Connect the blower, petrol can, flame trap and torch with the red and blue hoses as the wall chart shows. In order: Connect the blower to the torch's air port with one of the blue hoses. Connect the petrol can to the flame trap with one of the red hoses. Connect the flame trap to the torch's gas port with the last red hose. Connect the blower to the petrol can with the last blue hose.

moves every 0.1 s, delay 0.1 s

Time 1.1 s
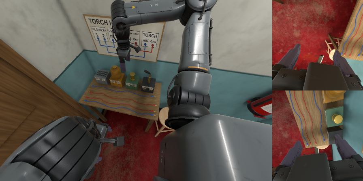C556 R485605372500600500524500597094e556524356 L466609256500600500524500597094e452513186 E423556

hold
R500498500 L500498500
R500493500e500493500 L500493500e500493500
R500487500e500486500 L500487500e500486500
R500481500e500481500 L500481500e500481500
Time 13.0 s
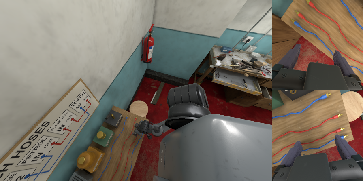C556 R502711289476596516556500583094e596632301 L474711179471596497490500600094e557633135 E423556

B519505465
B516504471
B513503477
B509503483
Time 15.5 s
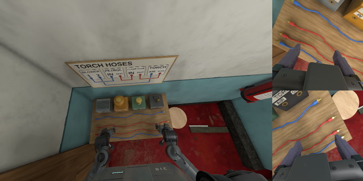C568 R556707248510596528594500466094e592629160 L442707247490596527594500534094e421629153 E499568

hold
hold
hold
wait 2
R503503498500505500460 L494503497500494500460
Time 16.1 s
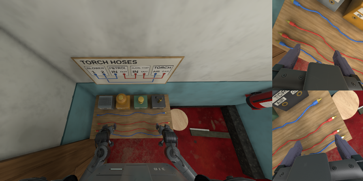C569 R557707246510596527593500464094e590629158 L443707248491596528595500532094e419629155 E500569

R507506495500512500460 L487506494500488500460
R511510491500518500460 L481510490500481500460
R514512490500523500500 L476512488500476500460
R515513489500526500500 L474513486500474500460
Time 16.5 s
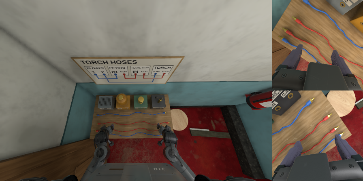C569 R560710244516596525584500445093e584630156 L436710245485596525585500552069e425628152 E500569

R515514488500526500460 L473513486500473500468
R515514488500526499460 L473514486500473500500
R515514488500526499469 L474514486500473501500
R515513489500526500500 L474513486500474501500
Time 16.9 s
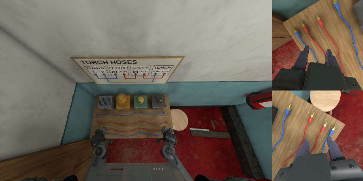C569 R568717238525596515551500414029e574631154 L423717239475596515552500585029e435628151 E500569

R515513488499526500500e480504501 L474513486500474500500
R514514488499526500500e481505503 L474513486500474500500
R514513489500525500500 L476513487500475500500
R511510491500520499500 L481510489500479500500
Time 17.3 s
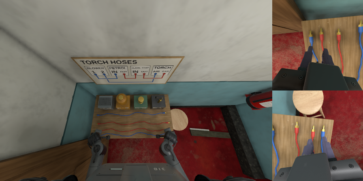C569 R574723233528596505517500401027e564633155 L412723233472596506519500598029e445631154 E500569

R507507493500514499500 L486507492500485500500
R504504497500507500500 L493504496500493501500
R501501499 L498501499500498501500
L500500499
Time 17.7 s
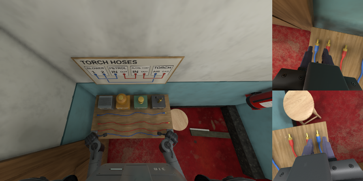C569 R576725230529596500499500400027e561634156 L407725231471596500500500600029e448632157 E500569

hold
R500501500 L500501500
R500508500 L500508500
R500515500 L500515500
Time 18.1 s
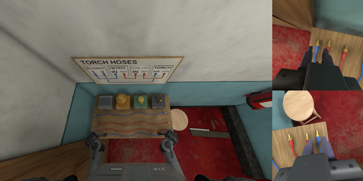C569 R576727230529596500500500400027e560634156 L407727230470596500500500600029e448632157 E500569

R500517500500501500500 L499517500
R500515499 L500515500
R500513499 L501513500
R500510500 L500510499
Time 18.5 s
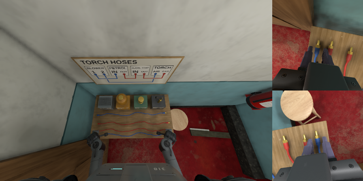C569 R576734230529596499499500400027e557635158 L407734230470596500500500600029e449634160 E500569

R500506500 L500505500
hold
L500500501
hold
R500500500500500500473 L500500500500499500471
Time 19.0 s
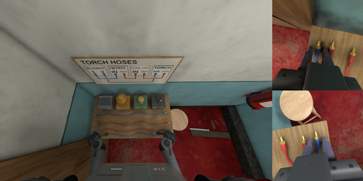C569 R576735230529596499499500400027e557635158 L407735230470596500500500600029e449634161 E500569

Le497500499
hold
hold
hold
